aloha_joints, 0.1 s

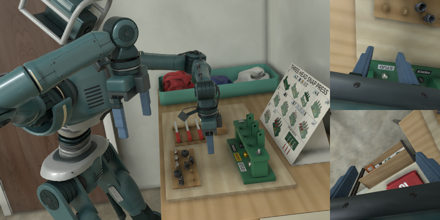R joints 129 57 -100 108 -62 105 -127, 383 -260 410, 0 0 -100, 0 100 0, 110. L joints 78 32 -87 101 79 -89 89, 444 102 144, 0 0 -100, -34 94 0, 43. Torso joints 422. Base. Camera 763 -889 735, -40 83 -39, 92 38 -12
[1.361, 0.552, -1.515, 1.766, 1.381, -1.553, 1.555, 0.39, 2.253, 0.996, -1.747, 1.886, -1.089, 1.834, -2.220, 1.00, 0.422, 0.000, 0.000, 0.000]

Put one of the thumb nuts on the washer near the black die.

[1.307, 0.572, -1.540, 1.938, 1.327, -1.548, 1.684, 0.39, 2.253, 0.996, -1.747, 1.886, -1.090, 1.834, -2.219, 1.00, 0.422, 0.000, 0.000, 0.000]
